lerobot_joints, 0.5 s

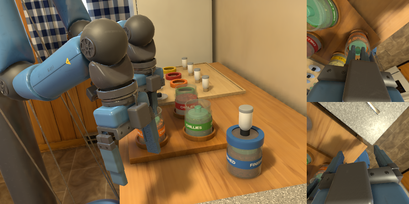R joints 36 -2 116 0 -106 0, 370 -430 125, 11 -8 -99, -60 -80 0, 94. L joints -52 27 74 0 -101 0, 395 -195 108, 0 -1 -100, -79 -61 0, 18. Torso joints 829. Base. Camera 416 -826 410, -1 92 -39, 99 -4 -10
{"right_j1.pos": 36.5, "right_j2.pos": -1.9, "right_j3.pos": 116.2, "right_j4.pos": 0.0, "right_j5.pos": -106.2, "right_j6.pos": 0.3, "right_grip.pos": 100, "left_j1.pos": -52.4, "left_j2.pos": 27.0, "left_j3.pos": 74.0, "left_j4.pos": 0.3, "left_j5.pos": -100.7, "left_j6.pos": 0.3, "left_grip.pos": 19, "t1.pos": 828.7, "forward.pos": 0.0, "left.pos": 0.0, "turn_left.pos": 0.0}

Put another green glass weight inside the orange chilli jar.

{"right_j1.pos": 36.5, "right_j2.pos": -1.9, "right_j3.pos": 116.2, "right_j4.pos": 0.0, "right_j5.pos": -106.2, "right_j6.pos": 0.3, "right_grip.pos": 100, "left_j1.pos": -52.4, "left_j2.pos": 27.0, "left_j3.pos": 74.5, "left_j4.pos": 0.3, "left_j5.pos": -101.1, "left_j6.pos": 0.3, "left_grip.pos": 35, "t1.pos": 828.7, "forward.pos": 0.0, "left.pos": 0.1, "turn_left.pos": 0.0}
